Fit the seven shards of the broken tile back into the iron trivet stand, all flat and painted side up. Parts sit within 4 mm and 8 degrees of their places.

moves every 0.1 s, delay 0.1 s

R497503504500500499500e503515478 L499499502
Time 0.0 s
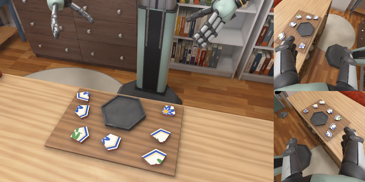C545 R439608449549565442424499435126t500425645i523574647m500574647r477574647e373584560 L552601431425566495493499600126t500576645i523426647m500426647r477426647e652554491

Re505522476 B504498498
L497501501500500500500 B515493493
B529487487
B541482483
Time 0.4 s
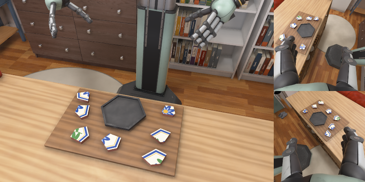C545 R433607447548565441423500437126t500425645i523574647m500574647r477574647e370586557 L546601427425566496494500600126t500576645i523426647m500426647r477426647e647554484

B546480480
B545480480
B539482483
B528487488
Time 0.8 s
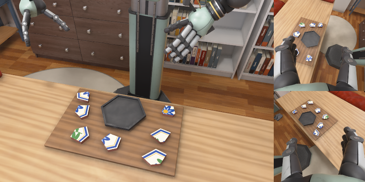C545 R414609435546565439419501441126t500425645i523574647m500574647r477574647e360586551 L525601409425566501500499600126t500576645i523426647m500426647r477426647e633554466

B512494494
hold
hold
hold
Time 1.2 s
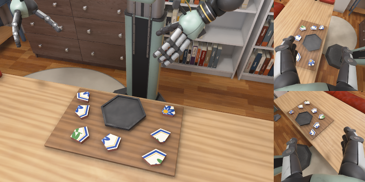C545 R410608434544565438419500442126t500425645i523574647m500574647r477574647e354585549 L521601406425566502501499600126t500576645i523426647m500426647r477426647e626553458

R494505502
hold
hold
hold
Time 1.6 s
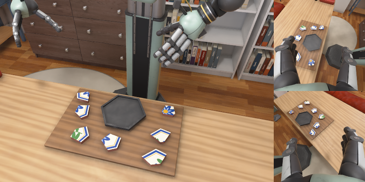C545 R409608433544565438419501442126t500425645i523574647m500574647r477574647e354586549 L520601405425566502501499600126t500576645i523426647m500426647r477426647e626554457

hold
hold
R495503505500501499500e501513480 L499500501
R489503507500502499500e501511486 L498500501500500500500
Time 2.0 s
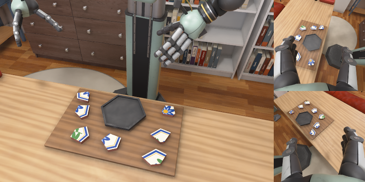C545 R409608434544565438418500442126t500425645i523574647m500574647r477574647e355586549 L521601406425566502501499600126t500576645i523426647m500426647r477426647e626554458

R480503512500505499500e501503498
R472502517500508500500e502500508
R466502520500511500500e505506511
R463502521499512500500e508511512
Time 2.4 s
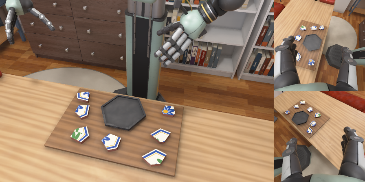C545 R400608438538565435414500450126t500425645i523574647m500574647r477574647e356587555 L521601406425566501501499600126t500576645i523426647m500426647r477426647e626553458

R463501521499512500500e508510511
R465500522500511500500e505500513
R468500521500511500500e502490515
R474501519500509500500e501489513
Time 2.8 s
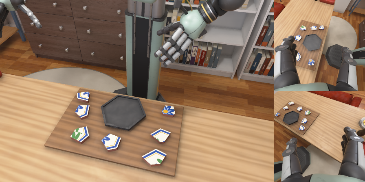C545 R384608447527565428406501466126t500425645i523574647m500574647r477574647e364596565 L521601406425566501501499600126t500576645i523426647m500426647r477426647e626553458

R483501513500505500500e497488506
R491500506500503501500e492485500
R496501502e490485496
hold
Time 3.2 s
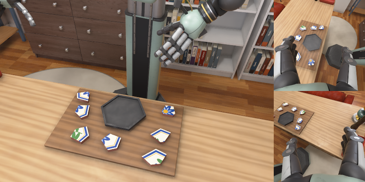C545 R378608451520565426404500474126t500425645i523574647m500574647r477574647e367596571 L521601406425566501501499600126t500576645i523426647m500426647r477426647e626554458

hold
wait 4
R497501502
hold
hold
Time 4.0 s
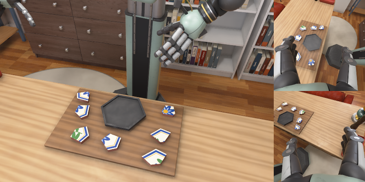C545 R378608451520565426404500474126t500425645i523574647m500574647r477574647e367596572 L521601406425566501501499600126t500576645i523426647m500426647r477426647e626554458

R498502502
hold
hold
Li500496498r500496498
Li500487494r500487494
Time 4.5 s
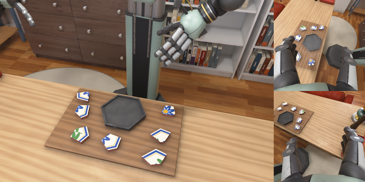C545 R378609451520565426404500474126t500425645i523574647m500574647r477574647e367596572 L521601406425566501501499600126t500576645i523426647m500426647r477426647e626554458

Li500481490r500481490
Li500477486r500477486
Li500483488r500483488
Li500490492r500490492
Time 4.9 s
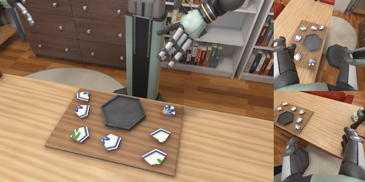C545 R378609451520565426404500474126t500425645i523574647m500574647r477574647e367596572 L521601406425566501501499600126t500576645i523401633m500426647r477401633e626554458

hold
hold
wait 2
L496501501
L493503500500501500500
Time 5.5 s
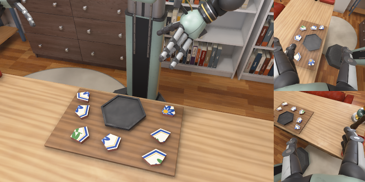C545 R378609451520565426404500474126t500425645i523574647m500574647r477574647e367596572 L521601406425566501501499600126t500576645i523398629m500426647r477398629e626554458

L489504500500502501500
L486506500500503501500
L483507500501503500500
L480508500501504500500
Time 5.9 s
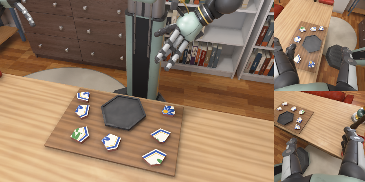C545 R378609451520565426404500474126t500425645i523574647m500574647r477574647e367596572 L517603405424565504504499600126t500576645i523398629m500426647r477398629e624557452

L477509500500504501500
L474510501500505501500
L472512503500506500500e491507485
L469513504500507499500e488505483
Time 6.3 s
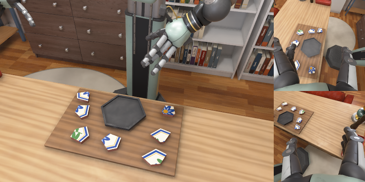C545 R378609451520565426404500474126t500425645i523574647m500574647r477574647e367596572 L508606405424564509510499599126t500576645i523398629m500426647r477398629e620562444

L466513505500508499500e485504480
L463515507499509498500e482505480
R498500501 L462515510498509498500e480506478
L461516512498510497500e476505477
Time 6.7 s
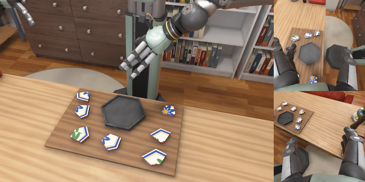C545 R378609451520565426404500474126t500425645i523574647m500574647r477574647e367596572 L494612406426565518522499597126t500576645i523398629m500426647r477398629e609565430

L460517514497511496500e473504478
L460517515495512495500e470501478
L462518518494512494500e469498480
L463519519493513493500e467495482
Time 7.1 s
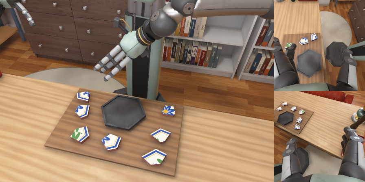C545 R378609451520565426404500474126t500425645i523574647m500574647r477574647e367596572 L478619412434570526538501592126t500576645i523398629m500426647r477398629e591568416

L465520519492513493500e465493483
L467520519491514492500e463492486
L470520519490514491500e463487489
L473520517489514491500e463485491
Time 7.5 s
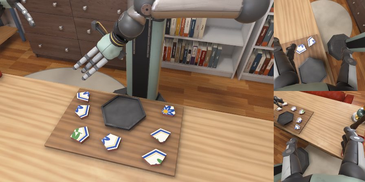C545 R378608451520565426404500474126t500425645i523574647m500574647r477574647e367596572 L463628419448580530557506582126t500576645i523398629m500426647r477398629e568565406

L477520516487514491500e465485494
L480518513486514491500e466482498
L482519511485514491500e467482500
L485518507485513491500e469483503
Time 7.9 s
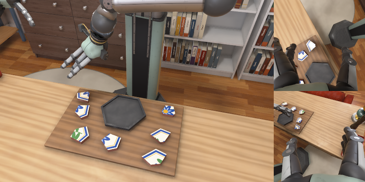C545 R378608451520565426404500474126t500425645i523574647m500574647r477574647e367596572 L453636425466591524574510567126t500576645i523398629m500426647r477398629e544558403

L487515504485512491500e472482505
L489513501484512491500e472482507
L490513499484512491500e475483508
L491509497484512492500e479482509
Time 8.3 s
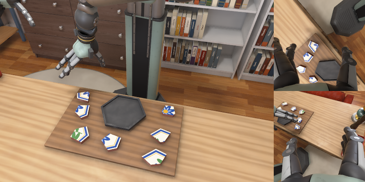C545 R378608451520565426404500474126t500425645i523574647m500574647r477574647e367596572 L448644426485599505588511546126t500576645i523398629m500426647r477398629e518548408

L492508495484511493500e483483509
L493506494485510494500e486485509
L493504493486509494500e489486508
L493502492488508494500e491486508
